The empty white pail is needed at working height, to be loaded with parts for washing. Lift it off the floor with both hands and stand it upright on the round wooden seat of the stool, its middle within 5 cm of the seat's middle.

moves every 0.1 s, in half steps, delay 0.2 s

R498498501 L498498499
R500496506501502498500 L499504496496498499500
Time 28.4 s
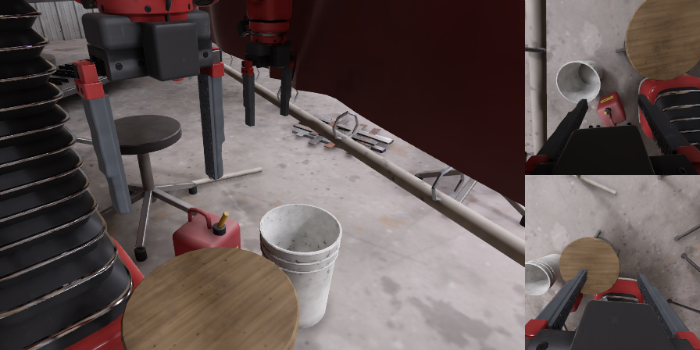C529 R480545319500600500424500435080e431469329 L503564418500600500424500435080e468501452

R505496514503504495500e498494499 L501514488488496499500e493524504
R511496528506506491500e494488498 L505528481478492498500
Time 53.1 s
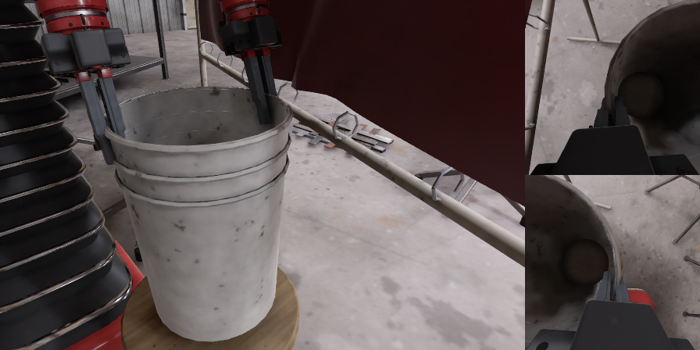C529 R456553346517596478419501442005e397488378 L503552379522592469418500442006e451488434

R502524492 L499524489
hold
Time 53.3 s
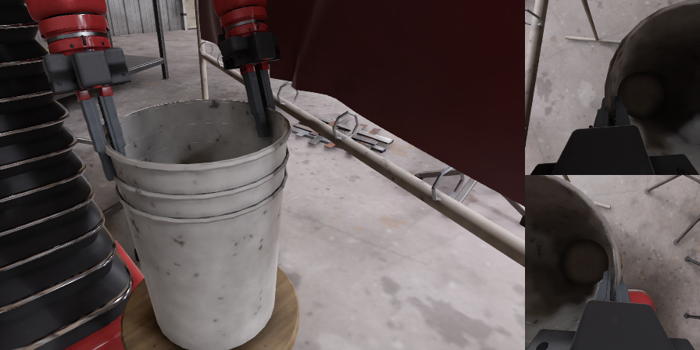C529 R455558345518596477419501442005e396490377 L503557378522592469418500442006e450490433

hold
hold
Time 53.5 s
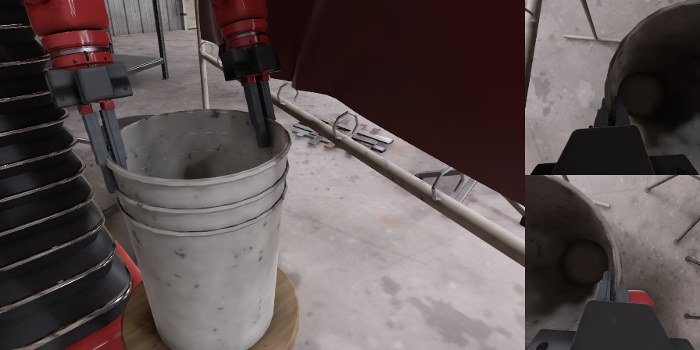C529 R456560344517596478419501442005e397490375 L503560377521593469418499442006e451491431

R499502504499496502539 L496504499501502498538
hold
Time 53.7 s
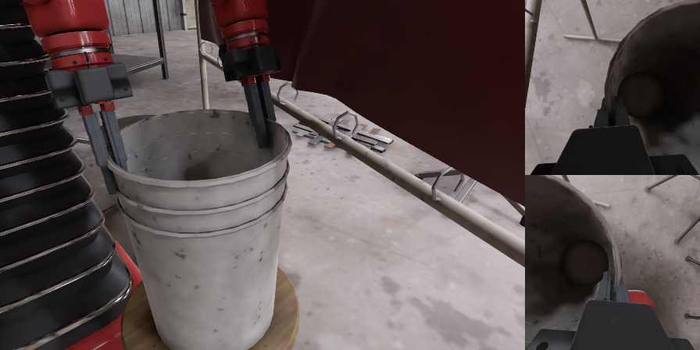C529 R456560344517596478419501442004e397490375 L503560377521593469418500442006e451491431

hold
L500502500
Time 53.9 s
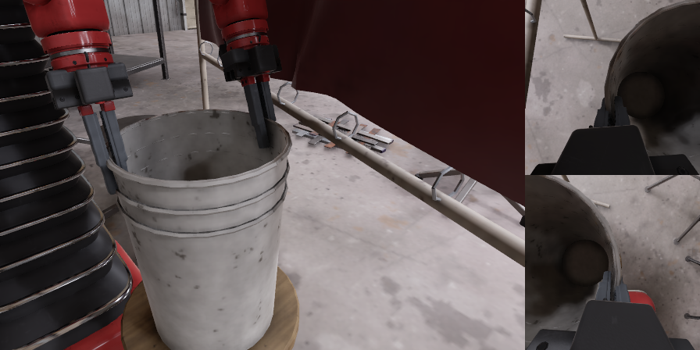C529 R456560344517596478419501442004e397490375 L503560377521593469418500442006e451491431

hold
hold
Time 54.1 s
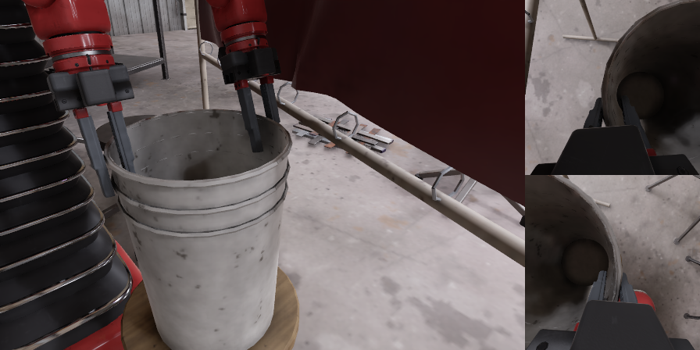C529 R456561344517596478419501441026e397490375 L503561376521593469418500443033e451492431

R496494499498500499536 L497492503500500500536
R496478501 L497476505
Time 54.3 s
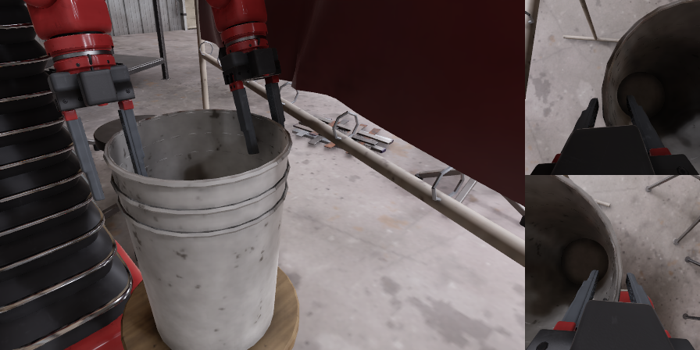C529 R456561344516596478419500441043e397490375 L503561377522593469418500443044e451492431

R495456505 L494456509
R491432510 L490430514e501470527
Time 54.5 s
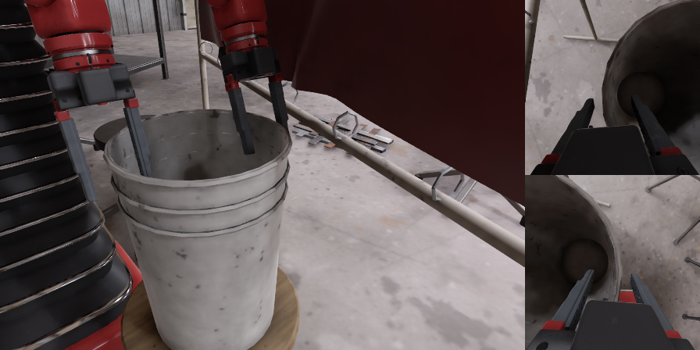C529 R456561344516596478419500441065e397490375 L503560377522593469418500443066e451492431

R488416513 L485414517e502464532
R490404516499500498500 L484402521
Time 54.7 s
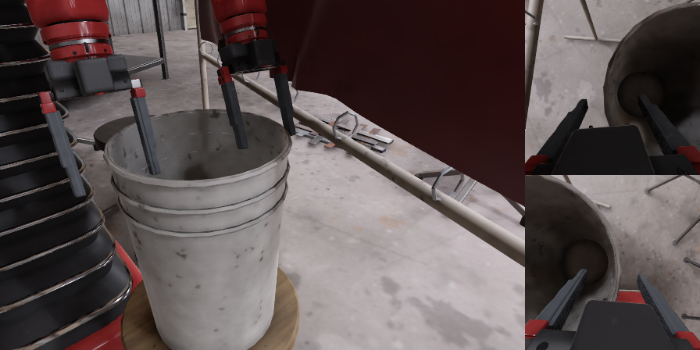C529 R456557345517596477419500441080e397490376 L503556378522593469418500443080e451491432

R494402515498500493500 L484398521
R499406512495500486500 L489402518498502501500
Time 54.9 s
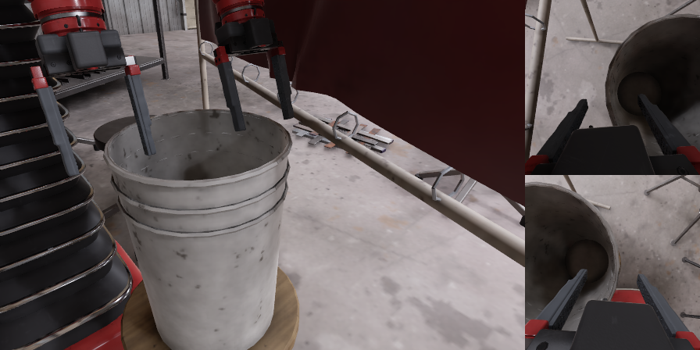C529 R455550346517596477420500441080e396488377 L501549379522592469418501443080e451488435

R504414507492500481500 L493410517496502501500
R507428504491500481500 L498424514
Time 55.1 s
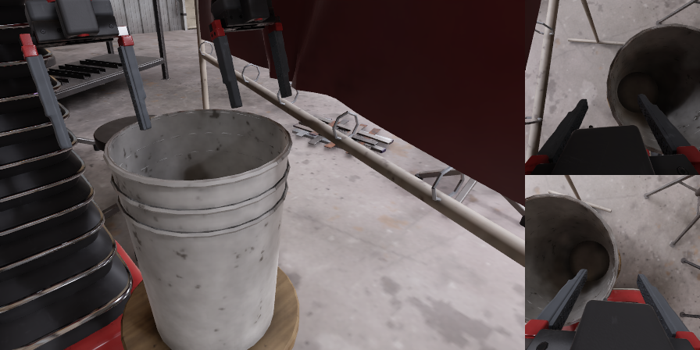C529 R454542347520595477420502440080e396486380 L500541381522592469418501443080e451484437

R508442502492500483500 L501438513e516472517
R504464501495500488500 L502460509e515478514
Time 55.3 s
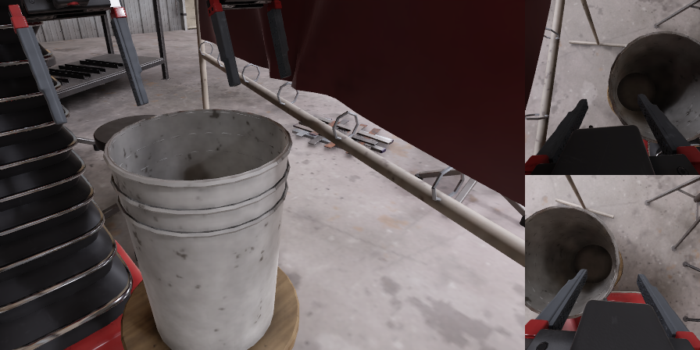C529 R455535348525593475420506440080e394484382 L500534382522592467418500443080e451482439

Le510484511
L498492501500500500500
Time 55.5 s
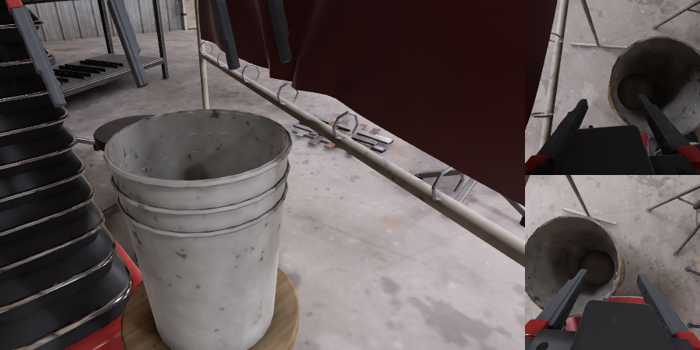C529 R456530348530592473420508440080e392483383 L500529383522592467417500444080e452480440

hold
hold
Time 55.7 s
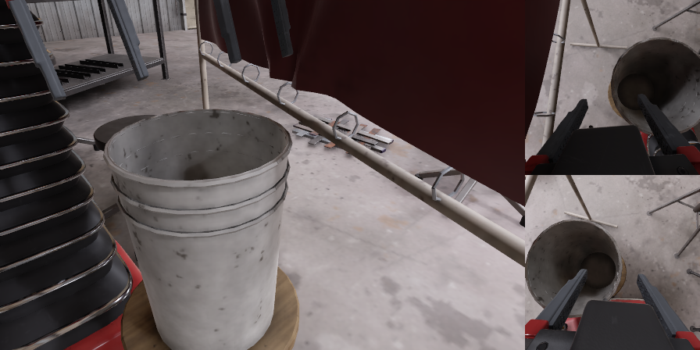C529 R456529348531591472421509440080e391483383 L500527383522592467417499444080e453478441

L498496501
hold
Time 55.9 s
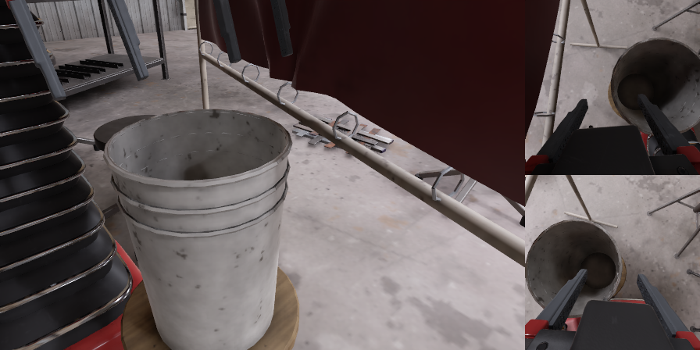C529 R456529348531591472420509440080e391483383 L500527383522592467417499444080e453478441

hold
hold
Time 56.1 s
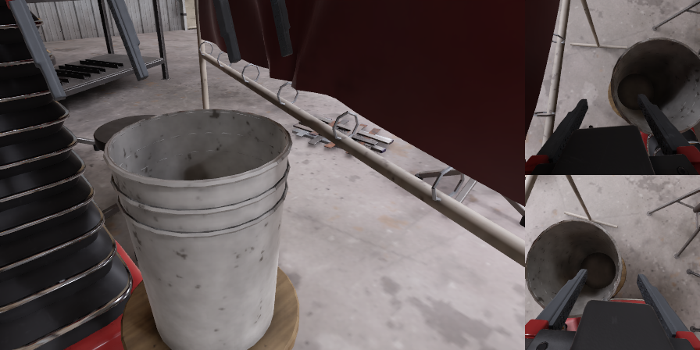C529 R456529348531591472420509440080e391483384 L500527383522592467417499444080e453478441

hold
hold
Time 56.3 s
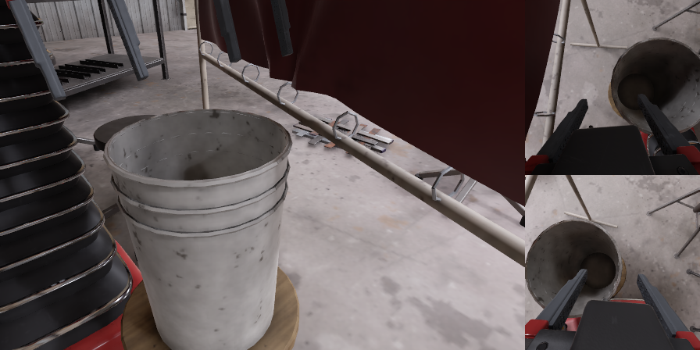C529 R456529348531591472420509440080e391483384 L500527383522592467417499444080e453478441

hold
hold
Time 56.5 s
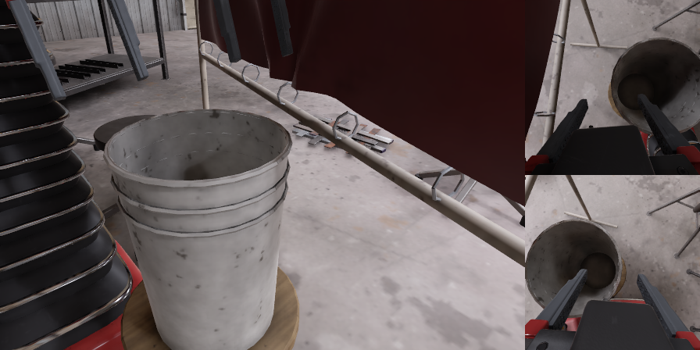C529 R456529348531591472420509440080e391483384 L500527383522592467417499444080e453478441

done
